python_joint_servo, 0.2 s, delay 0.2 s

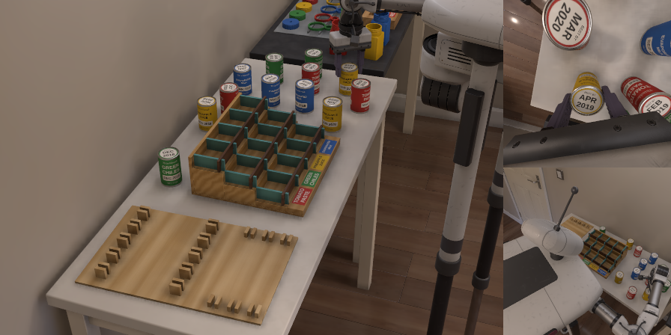R joints 87 95 -84 115 -83 94 -112, 625 -214 72, 0 0 -100, 63 78 0, 53. Torso joints 594. Base. Camera -316 1442 1056, 51 -64 -57, -80 -60 -3
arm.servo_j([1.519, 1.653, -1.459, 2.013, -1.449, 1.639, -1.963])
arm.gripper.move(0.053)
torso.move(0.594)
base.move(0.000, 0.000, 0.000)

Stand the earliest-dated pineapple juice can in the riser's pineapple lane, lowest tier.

arm.servo_j([1.518, 1.673, -1.431, 2.009, -1.420, 1.656, -1.963])
arm.gripper.move(0.043)
